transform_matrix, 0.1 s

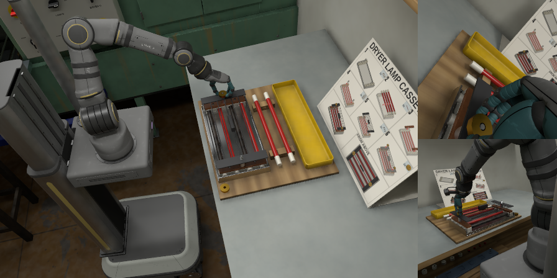R 459 118 100, -1 0 -100, 98 -18 -1, 22, tips 14 23 104, 20 57 106, 4 57 106. Base. Camera 460 -816 1009, -6 63 -78, 99 -8 -13
matrix: 0.178 0.984 -0.015 0.459 0.984 -0.178 -0.002 0.118 -0.004 -0.014 -1.000 0.100; gripper: 0.022; thumb: 0.014 0.023 0.104; index: 0.020 0.057 0.106; middle: 0.004 0.057 0.106
base: 0.000 0.000 0.000

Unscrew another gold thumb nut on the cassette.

matrix: -0.289 0.957 -0.007 0.459 0.957 0.289 0.000 0.118 0.002 -0.007 -1.000 0.101; gripper: 0.007; thumb: 0.014 0.037 0.100; index: 0.019 0.051 0.104; middle: 0.005 0.049 0.103
